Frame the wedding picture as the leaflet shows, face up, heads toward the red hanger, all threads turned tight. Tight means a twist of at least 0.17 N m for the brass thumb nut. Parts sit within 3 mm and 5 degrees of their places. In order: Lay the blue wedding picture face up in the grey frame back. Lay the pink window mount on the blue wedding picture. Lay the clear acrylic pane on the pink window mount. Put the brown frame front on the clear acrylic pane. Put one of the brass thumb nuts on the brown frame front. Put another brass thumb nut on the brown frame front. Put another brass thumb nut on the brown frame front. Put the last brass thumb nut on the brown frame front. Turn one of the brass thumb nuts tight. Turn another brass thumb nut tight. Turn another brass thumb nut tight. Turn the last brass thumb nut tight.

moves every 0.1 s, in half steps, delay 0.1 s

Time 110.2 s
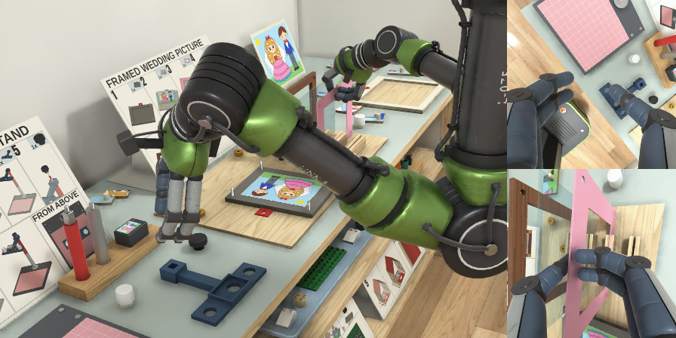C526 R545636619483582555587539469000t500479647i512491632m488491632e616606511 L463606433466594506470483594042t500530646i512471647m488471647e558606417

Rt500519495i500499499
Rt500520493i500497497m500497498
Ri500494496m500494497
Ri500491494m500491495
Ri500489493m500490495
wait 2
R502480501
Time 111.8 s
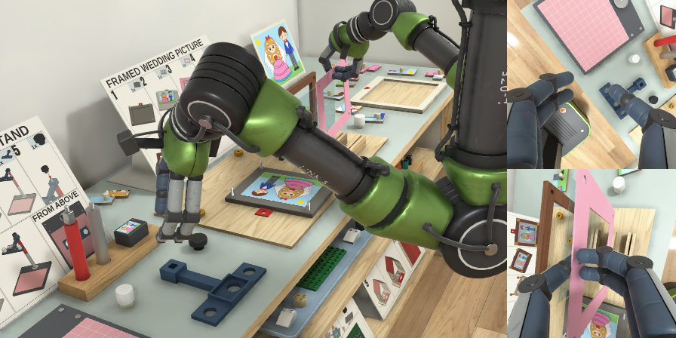C526 R541621611488586549594526477000t500482647i512493633m488493633e613606515 L463606433466594506470483594042t500530646i512471647m488471647e558606417

R447520384479460443500
R446524386482458438500
R449526391486456432500
R450524394493454430500
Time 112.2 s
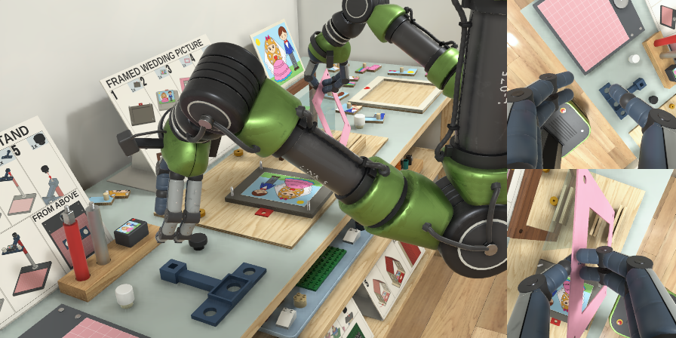C526 R533624593507592538600493498000t500482647i512493633m488493633e605606520 L463606433466594506470483594042t500530646i512471647m488471647e558606417

R450518396499452432500
R448516395506448437500
R446516394511444440500
R439526396515438448500
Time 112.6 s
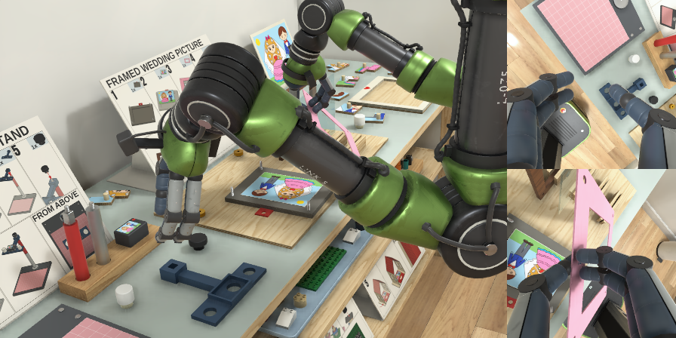C526 R524628576530584544587456524000t500482647i512493633m488492633e595604521 L463606433466594506470483594042t500530646i512471647m488471647e558606417

R436538399519434454500
R430558412521430461500
R430572425524430464500
R430584444525432462500
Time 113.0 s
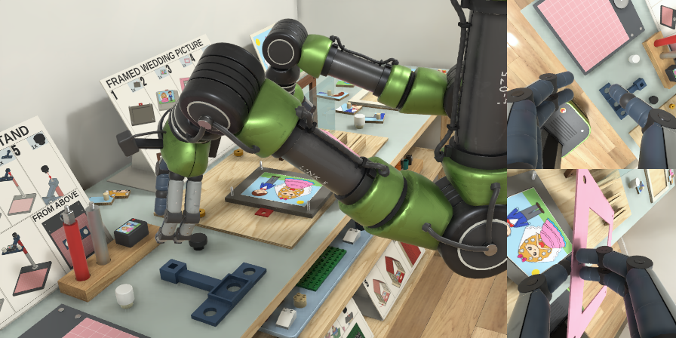C526 R513634560531569565558432545000t500482647i512493633m488492633e588602516 L463606433466594506470483594042t500530646i512471647m488471647e558606417

R435588460527434461500
R440586477528438459500
R447580487527444462500
R457570497522454471500
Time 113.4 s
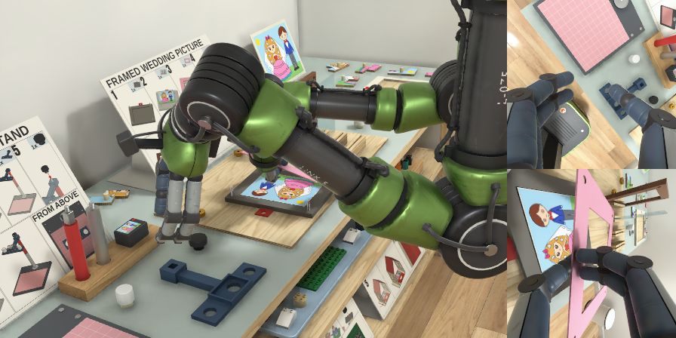C526 R502648555518551584521415548000t500482647i512493633m488492633e581600513 L463607433466594506470483594042t500530646i512471647m488471647e558606417

R470556501514466482500
R485536501507478492500
hold
hold
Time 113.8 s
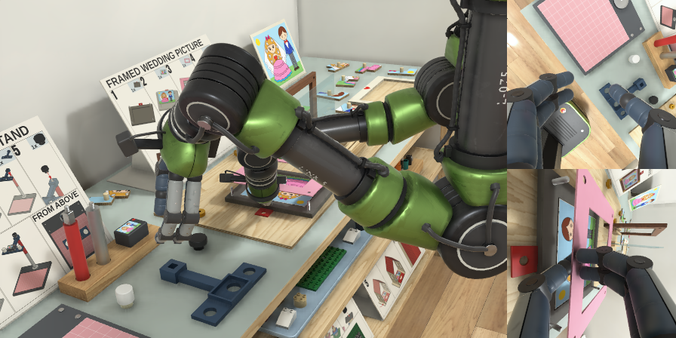C526 R496657555506542590503409542000t500482647i512493633m488492633e578599512 L463607433466594506470483594042t500530646i512471647m488471647e558606417

R502500501
hold
hold
hold
hold
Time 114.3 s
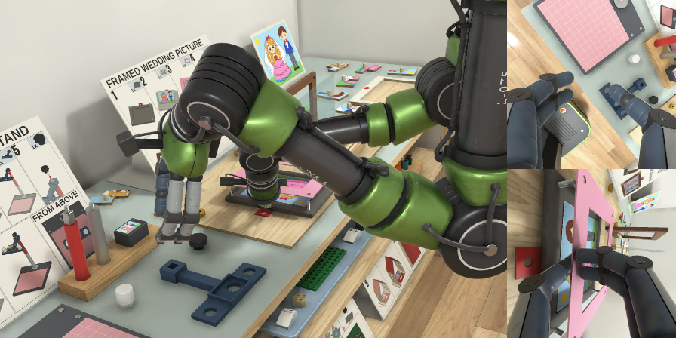C526 R496657555505543590503410543000t500482647i512493633m488492633e578599512 L463607433466594506470483594042t500530646i512471647m488471647e558606417

R503498503
hold
hold
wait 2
R503504499502502501500
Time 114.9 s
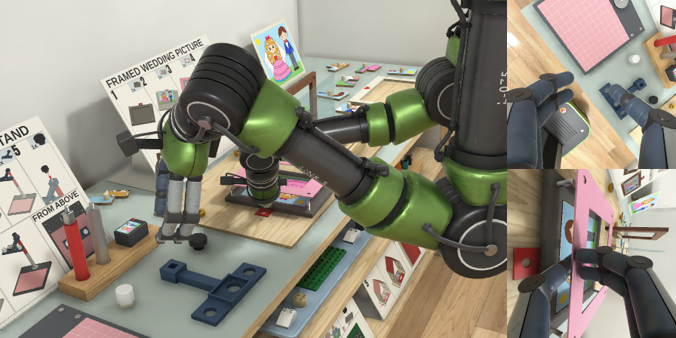C526 R496657555505543590503410543000t500482647i512493633m488492633e578599512 L463607433466594506470483594042t500530646i512471647m488471647e558606417

R501508498504504501500
R501512498
R501514498
R502514501497500501500
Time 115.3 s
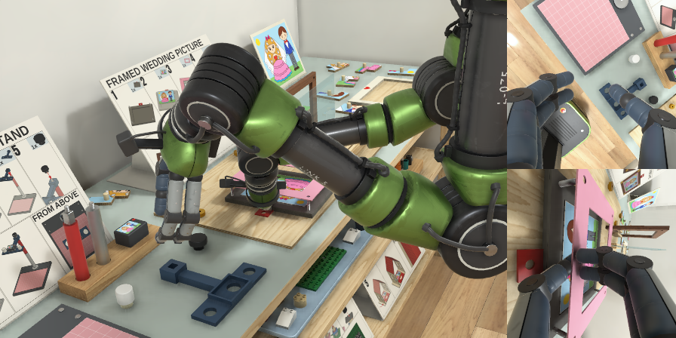C526 R496659555507541591504409541000t500482647i512493633m488492633e577598512 L463607433466594506470483594042t500530646i512471647m488471647e558606417

R504512501495500503500
R505510504490500505500
R505508504487500506500
R503504503489500507500
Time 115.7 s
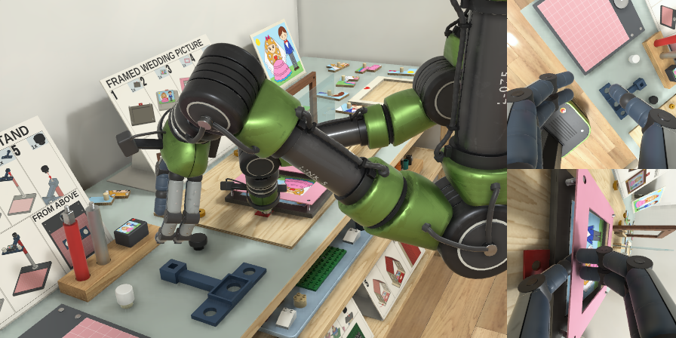C526 R496661555506545589506411545000t500482647i512493633m488492633e578599512 L463607433466594506470483594042t500530646i512471647m488471647e558606417

R504502501492500504500
R502498501
hold
R502498501
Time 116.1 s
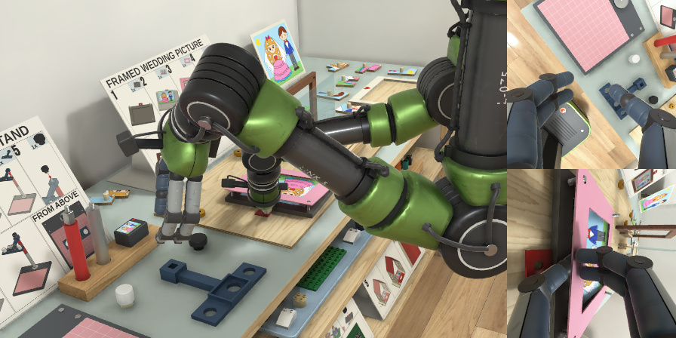C526 R496662555505548587507413548000t500482647i512493633m488492633e579599513 L463607433466594506470483594042t500530646i512471647m488471647e558606417

hold
Rt500501500i500514509m500515509
Rt500501500i500515509
Rt500501500
Rt500499500i500516507m500516507
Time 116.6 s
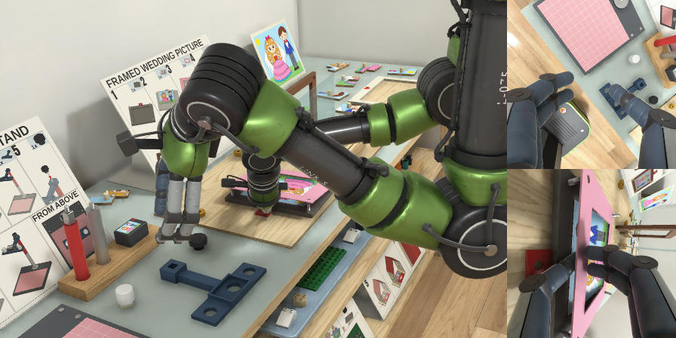C526 R496662555505548587507412548005t500482647i512505641m488505641e579599513 L463607433466594506470483594042t500530646i512471647m488471647e558606417

Ri500515505m500515505
Ri500514503m500514503
Ri500512501m500512501
Ri500512500m500512500
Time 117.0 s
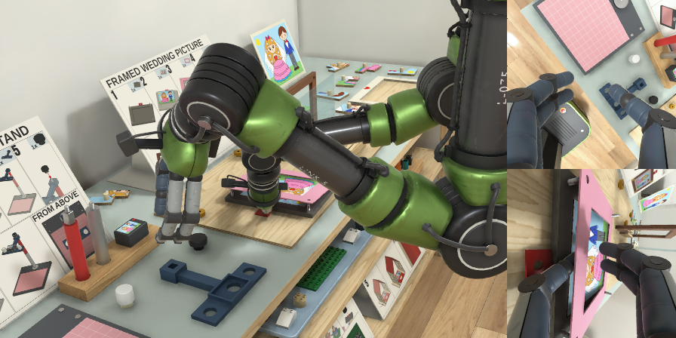C526 R496662555505548587507412548022t500482647i512521645m488521645e579599513 L463607433466594506470483594042t500530646i512471647m488471647e558606417

Ri500511500m500511500
Rm500507500
hold
hold
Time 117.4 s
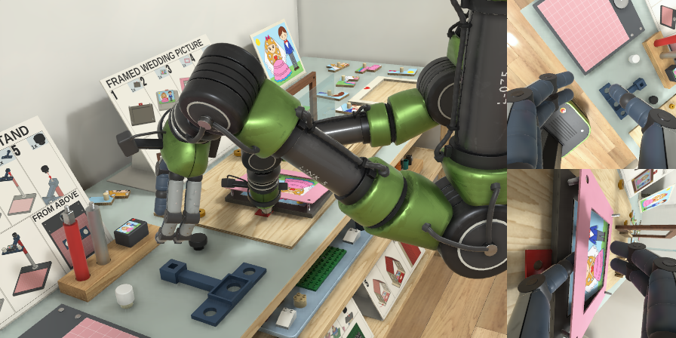C526 R496662555505548587507412548032t500481647i512531645m488531646e579599513 L463607433466594506470483594042t500530646i512471647m488471647e558606417

hold
R498498493
R495498488
R492498480
R492500480
R492500480
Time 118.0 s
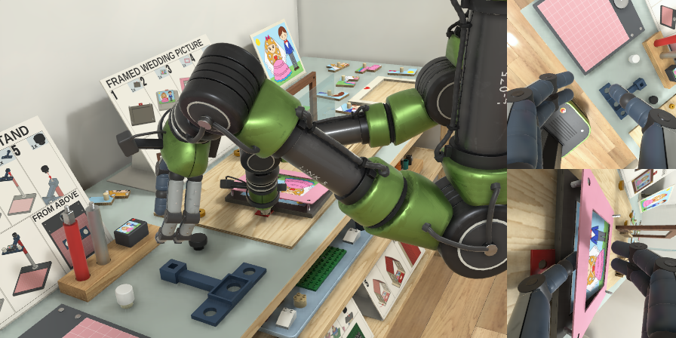C526 R495662553505548587507412548032t500481647i512531645m488531646e577598512 L463607433466594506470483594042t500530646i512471647m488471647e558606417

R493502483
R494504486
R496504486
R493502483
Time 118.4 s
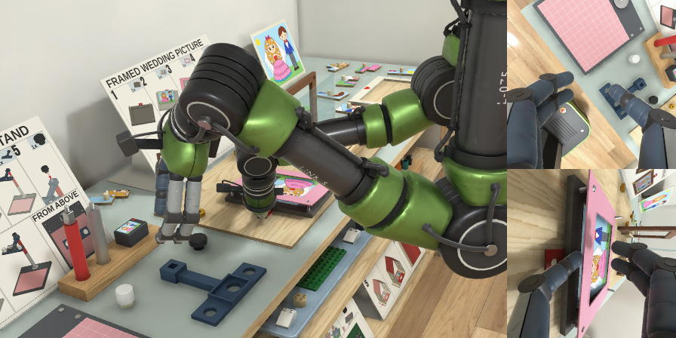C526 R494662551505548588507412548032t500481647i512531645m488531646e576598511 L463607433466594506470483594042t500530646i512471647m488471647e558606417

R492498480
R489480475
R490460480499502502500m500501500
R497434501492512512500i500501501m500501501
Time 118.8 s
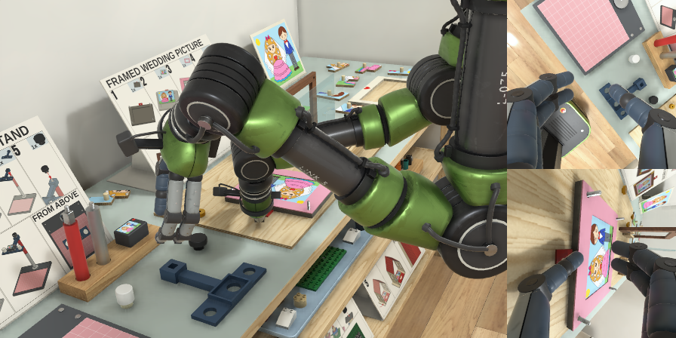C526 R492661547505548588507412548032t500482647i512531645m488531646e574597510 L463607433466594506470483594042t500530646i512471647m488471647e558606417

R507420530483526526500
R522416568474540542500m500501501
R533420595468552553500
R542426610466556559500
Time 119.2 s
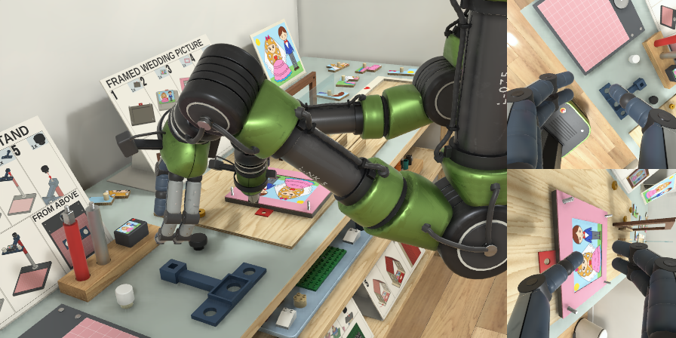C526 R493649552509558581528420554034t500482647i512533646m488532647e580600514 L463607433466594506470483594042t500530646i512471647m488471647e558606417

R547430614468556561500
R550430613470554562500
R554430612472554562500
R557430611474552561500
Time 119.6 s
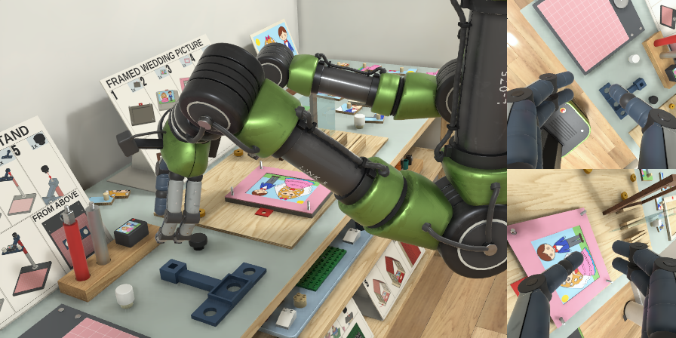C526 R499639568510574567564444552034t500482647i512533646m488533647e588602519 L463607433466594506470483594042t500530646i512471647m488471647e558606417

R561434610476550562500
R565438611478550560500
R569442611478550560500
R574450610478552560500
